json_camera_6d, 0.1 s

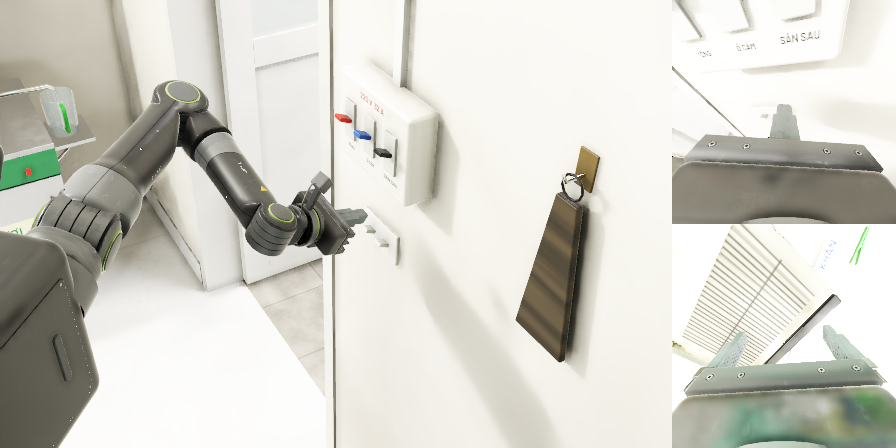R 60 636 787, 0 79 61, -27 59 -76, 110. L 39 -13 1369, 67 -10 73, 58 69 -43, 0. Camera 2083, 0 -79 -61
{"right": {"position": [0.060, 0.636, 0.787], "rotation": [0.963, 0.162, -0.215, -0.269, 0.586, -0.764], "gripper": 0.110}, "left": {"position": [0.039, -0.013, 1.369], "rotation": [0.462, -0.718, -0.521, 0.581, 0.689, -0.435], "gripper": 0.000}}

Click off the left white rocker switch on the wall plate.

{"right": {"position": [0.060, 0.637, 0.786], "rotation": [0.963, 0.161, -0.216, -0.269, 0.587, -0.764], "gripper": 0.110}, "left": {"position": [0.034, -0.009, 1.410], "rotation": [0.316, -0.755, -0.575, 0.633, 0.619, -0.465], "gripper": 0.000}}
